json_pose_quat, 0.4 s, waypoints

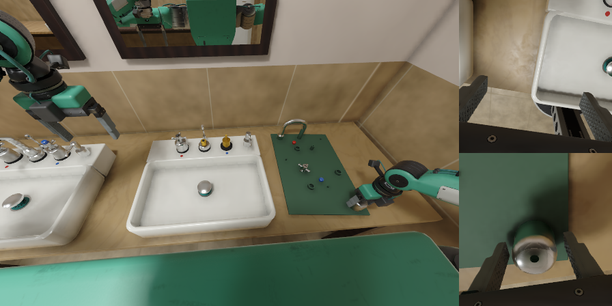R 323 -537 35, 0 0 -100, 0 -100 0, 65. L 446 332 351, 0 1 -100, 0 -100 -1, 110. Base. Camera 130 -7 629, 63 -5 -77, -8 -100 0
{"right": {"position": [0.323, -0.537, 0.035], "rotation": [0.002, 1.000, 0.001, -0.001], "gripper": 0.065}, "left": {"position": [0.446, 0.332, 0.351], "rotation": [0.003, -1.000, 0.000, 0.001], "gripper": 0.110}, "base": [0.000, 0.000, 0.000]}

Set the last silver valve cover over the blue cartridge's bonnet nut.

{"right": {"position": [0.323, -0.536, 0.034], "rotation": [0.006, 1.000, 0.001, -0.002], "gripper": 0.025}}
